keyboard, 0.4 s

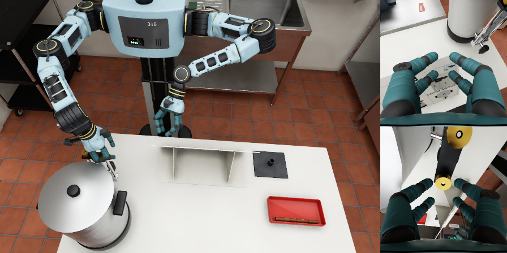R -272 784 428, 20 98 4, -20 0 98, 33, tips 19 -25 131, 19 25 131, -19 25 131, -19 -24 131. L -73 786 521, -28 71 -65, -92 -1 40, 17, tips 19 17 131, 19 -17 131, -19 -17 131, -19 17 131. Base. Camera 1984, 2 82 57, 100 -3 0

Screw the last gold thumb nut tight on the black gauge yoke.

R> a1 s1 e2 x13 thumb 0 8 0 index 0 -8 0 middle 0 -7 0 ring 0 5 0
